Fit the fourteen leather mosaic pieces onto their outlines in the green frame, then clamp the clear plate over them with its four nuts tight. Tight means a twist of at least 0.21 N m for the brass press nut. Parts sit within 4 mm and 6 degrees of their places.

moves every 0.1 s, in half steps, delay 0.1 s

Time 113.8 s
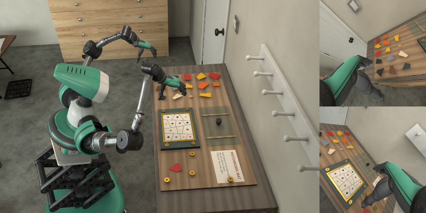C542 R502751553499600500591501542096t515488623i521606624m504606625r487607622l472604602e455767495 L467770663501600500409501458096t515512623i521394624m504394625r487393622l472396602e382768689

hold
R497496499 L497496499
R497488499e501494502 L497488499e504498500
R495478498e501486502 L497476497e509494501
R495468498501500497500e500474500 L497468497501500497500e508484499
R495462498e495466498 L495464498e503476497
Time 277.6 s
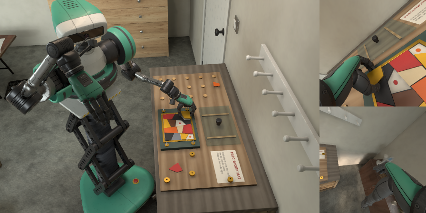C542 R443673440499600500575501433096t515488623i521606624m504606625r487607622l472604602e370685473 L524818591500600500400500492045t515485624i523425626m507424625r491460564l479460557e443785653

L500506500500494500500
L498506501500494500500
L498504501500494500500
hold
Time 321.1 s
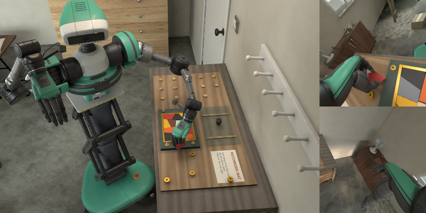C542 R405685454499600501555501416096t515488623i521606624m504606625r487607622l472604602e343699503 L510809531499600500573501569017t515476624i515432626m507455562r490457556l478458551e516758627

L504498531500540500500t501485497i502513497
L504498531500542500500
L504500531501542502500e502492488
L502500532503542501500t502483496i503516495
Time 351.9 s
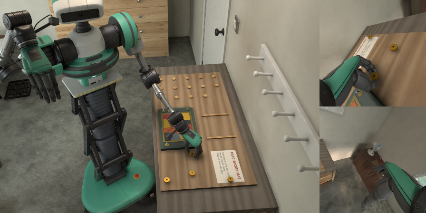C542 R405660454499600501555501416096t515488623i521606624m504606625r487607622l472604602e344673505 L528824522500600500413500549019t514471625i524437626m507437625r490460564l479461557e474771614

Lr500500497l501499497
L500500500r500500497
Lr500500497l500500498
hold
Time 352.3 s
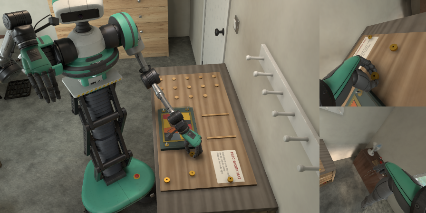C542 R405660454499600501555501416096t515488623i521606624m504606625r487607622l472604602e344673505 L528824522500600500413500549019t514471625i524437626m507437625r490460560l479460554e474771614

L500496500r500499497l500500498
L500488500
L500472500
L500454500t503484496r499499498l500499499
L501432508500496500500
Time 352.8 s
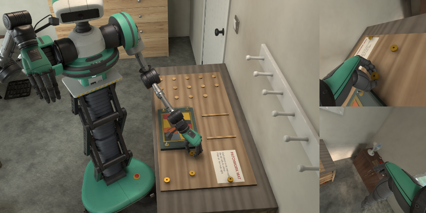C542 R405660454499600501555501416096t515488623i521606624m504606625r487607622l472604602e344673505 L528820522500600500413500549019t514471625i524437626m507437625r490459558l479460552e475771615

L500412522500492500500
L497420553500482500500r500498499l500499499
L497454594500466500500e487514559
L495486627502454499500
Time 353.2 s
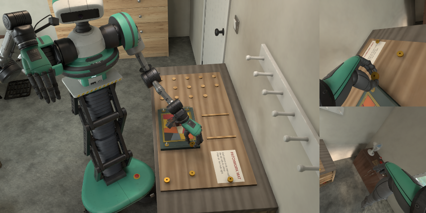C542 R405660454499600501555501416096t515488623i521606624m504606625r487607622l472604602e344673505 L528805530500600499409500541019t515472625i524437626m507438625r490457556l478459551e474773621

L495498638502452499500
L495500638501450502500
L495500638501450502500
L494500636502450499500
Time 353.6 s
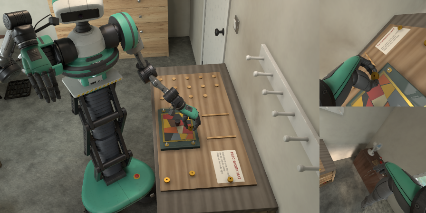C542 R405660455499600501555501416096t515488623i521606624m504606625r487607622l472604602e344673505 L527804561500600499400500503019t515472625i524437626m507438625r490457556l478458551e466776638

L494500636502450499500
L494500636503450501500e454496562
L495500638503450501500e455492559
L498506628502454499500
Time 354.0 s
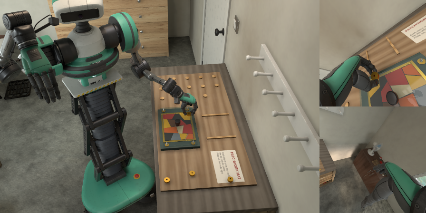C542 R405660454499600501555501416096t515488623i521606624m504606625r487607622l472604602e344673505 L527804585500600499404500473019t515472625i524437626m507438625r490457556l478458551e456775651

L496514614502460499500
L497524583502470499500e476490536
L498532544503484501500e493492525
L501532514503494501500e501494513
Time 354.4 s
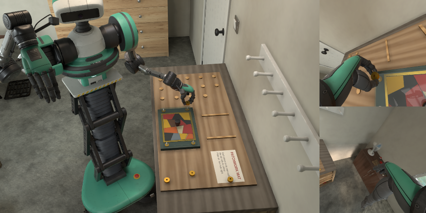C542 R405660455499600501555501416096t515488623i521606624m504606625r487607622l472604602e344673505 L527809606500600500414500449019t515472625i524437626m507438625r490457556l478458551e450773658

L501524502e506494509
L500514500e508496510
hold
L500500500
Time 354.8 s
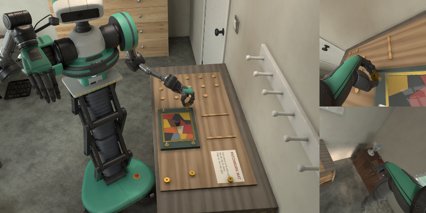C542 R405660454499600501555501416096t515488623i521606624m504606625r487607622l472604602e344673505 L527813606500600500414500449019t515472625i524437626m507438625r490457556l478458551e451773660

hold
hold
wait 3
L499498498
hold
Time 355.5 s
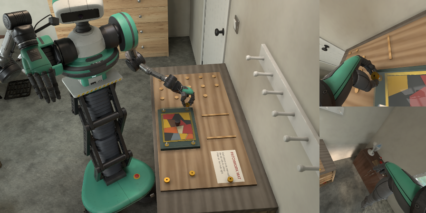C542 R405660454499600501555501416096t515488623i521606624m504606625r487607622l472604602e344673505 L527812606500600500414500449019t515472625i524437626m507438625r490457556l478458551e451773660

hold
Lt501484496i499510497m499506498
hold
hold
L501502502
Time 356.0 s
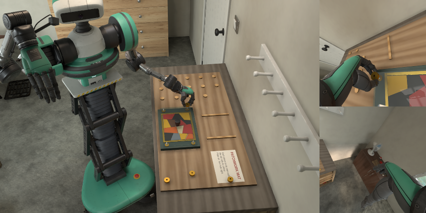C542 R405660454499600501555501416096t515488623i521606624m504606625r487607622l472604602e344673505 L527812606500600500414500449019t514471625i525437626m506438625r490457556l478458551e451773660

L501506502499500498500
L501508502
L501510502
L501510502
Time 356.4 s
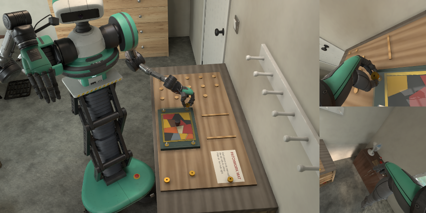C542 R405660454499600501555501416096t515488623i521606624m504606625r487607622l472604602e344673505 L527814606501600500414500449019t514471625i525437626m506438625r490457556l478458551e450773660

L500508500
L500508500
L500498500
hold
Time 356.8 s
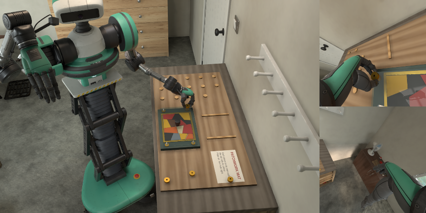C542 R405660454499600501555501416096t515488623i521606624m504606625r487607622l472604602e344673505 L527816606500600500414500449019t514472625i525437626m506438625r490457556l478458551e450773660

hold
Lt503483495m500505498
hold
hold
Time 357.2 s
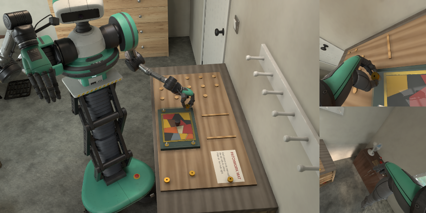C542 R405660454499600501555501416096t515488623i521606624m504606625r487607622l472604602e344673505 L527815606501600500414501449019t514471625i525437626m506438625r490457556l478458551e450773660

hold
hold
hold
hold
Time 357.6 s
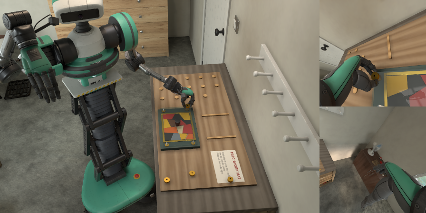C542 R405660454499600501555501416096t515488623i521606624m504606625r487607622l472604602e344673505 L527815606501600500414500449019t514471625i525437626m506438625r490457556l478458551e450773660

L500500500
hold
hold
hold
L498498501501500502500
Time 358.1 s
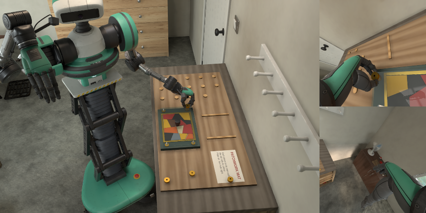C542 R405660454499600501555501416096t515488623i521606624m504606625r487607622l472604602e344673505 L527815606501600500414500449019t514471625i525437626m506438625r490457556l478458551e450773660

L498500501
L500506500
L500510500t504484495i497511496
L499510498
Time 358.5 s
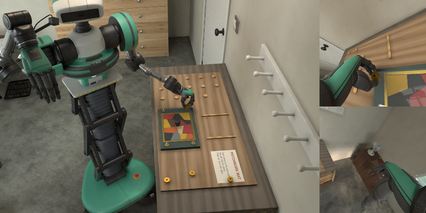C542 R405660454499600501555501416096t515488623i521606624m504606625r487607622l472604602e344673505 L527816606500600500414500449019t515471625i525437626m506438625r490457556l478458551e450773660

L500500500
L500498500
hold
hold
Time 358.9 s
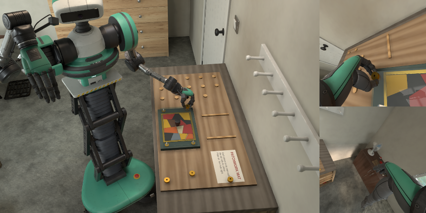C542 R405660454499600501555501416096t515488623i521606624m504606625r487607622l472604602e344673505 L527816606500600500414500449019t516472625i524437626m506439625r490457556l478458551e450773659

hold
hold
L500500500498502501500t501484495
L500500500498506501500
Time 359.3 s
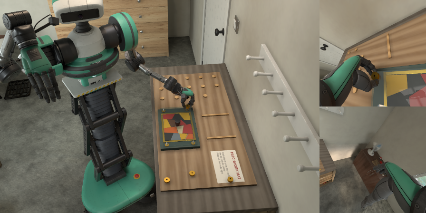C542 R405660454499600501555501416096t515488623i521606624m504606625r487607622l472604602e344673505 L527816606500600500414500449019t516471625i524437626m506438625r490457556l478458551e450773660

L497500499500516500500
L498500501500530500500
L500502500500564500500
L500502500500596500500t502485496i499510497m500504498e521428610
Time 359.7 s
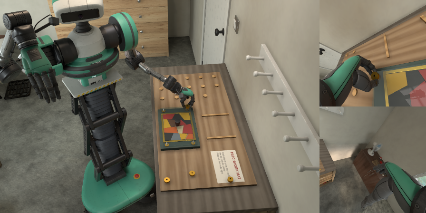C542 R405660454499600501555501416096t515488623i521606624m504606625r487607622l472604602e344673505 L527816606500600500407500463019t515471624i524437626m506438625r490457556l478458551e450769667

L498500501498614501500
L498500501499618503500
L498502501499618503500
L498502501499614503500e606364561
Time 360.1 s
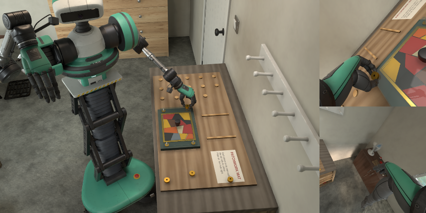C542 R405660455499600501555501416096t515488623i521606624m504606625r487607622l472604602e344673505 L527816606500600501409500541019t515471624i525436626m506438625r490457556l478458551e463746689

L498500501498594501500
L498502501498574501500e592400504
L498502501499564503500e562442493
L500502500501562502500e540478486
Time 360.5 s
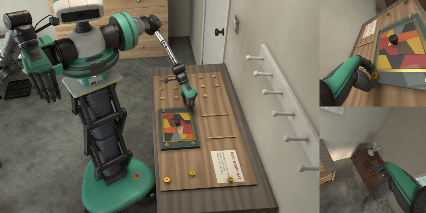C542 R405660454499600501555501416096t515488623i521606624m504606625r487607622l472604602e344673505 L527816606500600500451500587019t514471624i525437626m506437625r490457556l478458551e481726692

L501502502500564500500e519506488
L501500502500566500500e505534485
L500500500498568501500e496556480
L500500500499582503500e507566465
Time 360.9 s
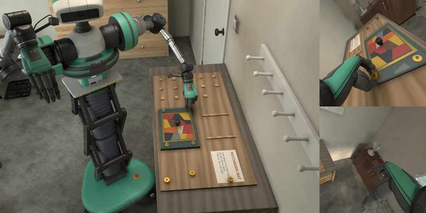C542 R405660454499600501555501416096t515488623i521606624m504606625r487607622l472604602e344673505 L527816606501600500495500600019t515471624i525437626m506438625r490457556l478458551e483731689

L500502500501600502500
L497502499500614500500
L497500499500618500500
L499500498500618500500
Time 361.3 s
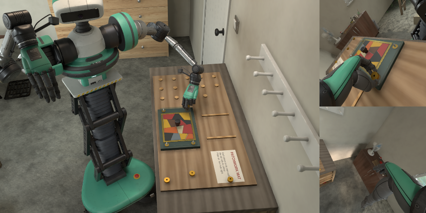C542 R405660455499600501555501416096t515488623i521606624m504606625r487607622l472604602e344673505 L527816606500600499570500572019t515472625i525437626m506438624r490457556l478458551e495735677

L500500500500616500500
L498500501500616500500
L498500501501616502500
L500500500501616502500
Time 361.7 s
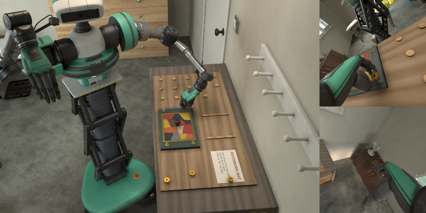C542 R405660454499600501555501416096t515488623i521606624m504606625r487607622l472604602e344673505 L527816605500600499600500497019t515472625i525437626m506438625r490457556l478458551e504738662

L500500500500618500500
L500500500500618500500i497511497e519494462
L498500501500614500500e526474472
L498500501500582500500
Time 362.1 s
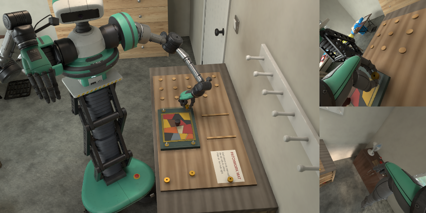C542 R405660454499600501555501416096t515488623i521606624m504606625r487607622l472604602e344673505 L527816605499600499572500431019t515471624i524437626m506438625r490457556l478458551e508737654

L498500501500538500500
hold
hold
hold
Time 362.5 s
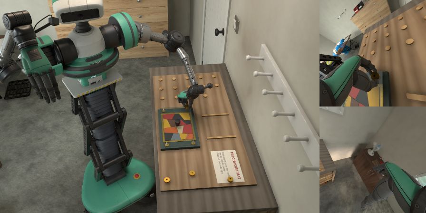C542 R405660454499600501555501416096t515488623i521606624m504606625r487607622l472604602e344673505 L527816605500600499551500414019t515471625i524437626m506438625r490457556l478458551e509737653

L500500500500500500500
L498502501
hold
Lm501503499
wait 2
L500500500501492502500t501490498i499507498m500502500
L501500502501478502500t500498500i500502500m500501500
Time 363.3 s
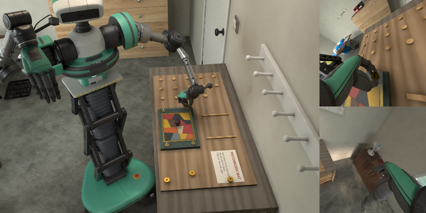C542 R405660454499600501555501416096t515488623i521606624m504606625r487607622l472604602e344673505 L526816605499600500553500415019t515472625i524437626m506438625r490457556l478458551e509737653

L501502502503446501500t500501500i500499500m500499500
L501502502503416501500i500498500
L503502501503402501500t501501500i500497500m500498500
L503500501501398502500t501501500i500497500m500497500
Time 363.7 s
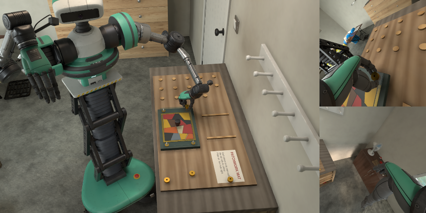C542 R405660454499600501555501416096t515488623i521606624m504606625r487607622l472604602e344673505 L526816605498600501583502444024t514475625i524435626m507436625r490457556l478458551e508737655

L501498502500398500500t501502499i500497499m499497499e497470540
L501498502501398502500i500498500
L500498500499398503500i500497500m500499500r500501502l500501501
L500500500499404503500t500499500i500499500
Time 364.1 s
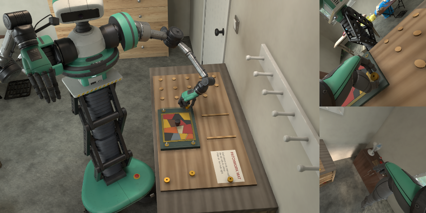C542 R405660455499600501555501416096t515488623i521606624m504606625r487607622l472604602e344673505 L527816606496600500599504513029t515476624i524432626m506433624r490457556l478458551e507730664

L500498500500438500500m500499501r500502506l501502505e505440528
L502498499500474500500r500501504l501501504
Li500501500m500499500
Lr500502503l500500502
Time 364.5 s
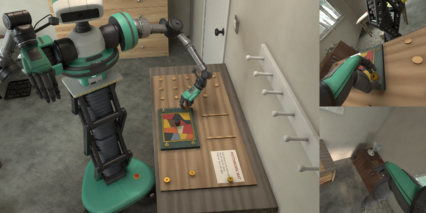C542 R405660455499600501555501416096t515488623i521606624m504606625r487607622l472604602e344673505 L527816606496600498588504548028t515475624i524431626m506432625r490459561l479460555e508723667

Lt500498500i500504500m500503500r500501505l500501504
L498500501499504498500t500496500i500506500m500505500
L500500500499506498500t500496500i500506500
L500498500500516500500t500501500i500507500m500505500
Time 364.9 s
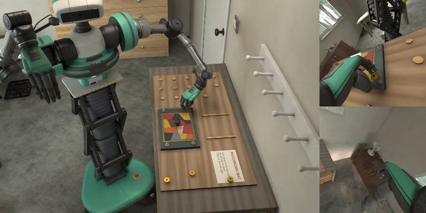C542 R405660454499600501555501416096t515488623i521606624m504606625r487607622l472604602e344673505 L527816606497600498588504547023t515473624i524436626m506436625r490460566l478461559e508723667

L500498500500530500500t500498500i499503499m500501500
L502500499500556500500t500492498i499504498m500502499r500500499l501499499
L502500499500582500500t500487497i498505498m500504498r500500497l501500497
L501500497500596500500t500487496i499506498m500506497l501500497
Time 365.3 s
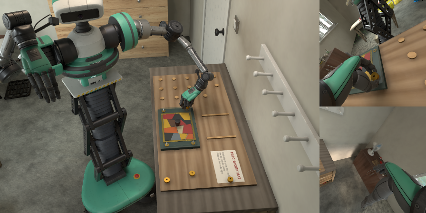C542 R405660454499600501555501416096t515488623i521606624m504606625r487607622l472604602e344673505 L527816606496600499598504519020t516472624i524438626m506436626r490460565l479461559e507732662

L501500497500598500500t500487497i499507498m500507497r500500497l501500497
L501500497500598500500t499488497r500500497l501499498
L499498498500598500500r500500497l500500498
L499498498502600499500r500500497l500500498e510502470
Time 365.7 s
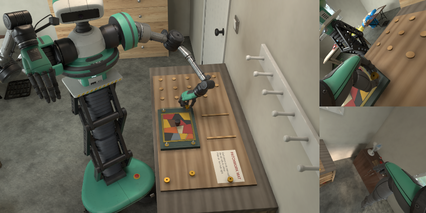C542 R405660454499600501555501416096t515488623i521606624m504606625r487607622l472604602e344673505 L527816606497600501583503444019t517471624i524438626m506436625r490460561l479460555e508738653

L499498498502594499500e513488480
L499498498500560500500r500499497l500499498
L499500498501524502500
hold
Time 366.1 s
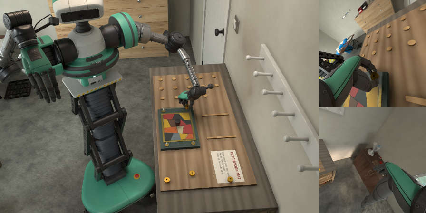C542 R405660454499600501555501416096t515488623i521606624m504606625r487607622l472604602e344673505 L527816605498600503551503414019t517471624i524438626m506436625r490459558l479460553e510736651

L497498499500500500500t498489497r499499499l500499499
hold
hold
L499498498500492500500t498491498i499505499m500505498r500499499
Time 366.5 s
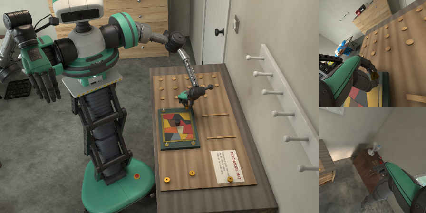C542 R405660455499600501555501416096t515488623i521606624m504606625r487607622l472604602e344673505 L527816605498600503551504414019t516471624i524438626m506436625r490458557l478459551e510736651

L500498500500476500500t499497499i500502499m500502499r501500500
L500500500500438500500t500501500i500499500m500499500
L500500500500400500500t501501500i500499500r500501500
L500500500500380500500t501502500i500498500m500498500
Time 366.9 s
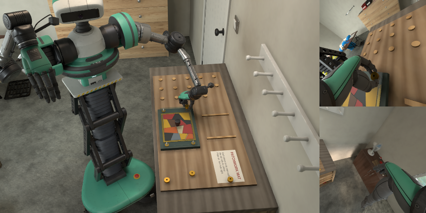C542 R405660454499600501555501416096t515488623i521606624m504606625r487607622l472604602e344673505 L527816605497600502574504433022t516472624i525436626m506435625r491458557l478459551e509736652

L501498502500378500500t501502500i499498500m500498500
L501498504500378500500t501502500m500498500e496444560
L499498503499384498500
L501498502499424498500t499500500i500498500m500499500r500501502l500501503
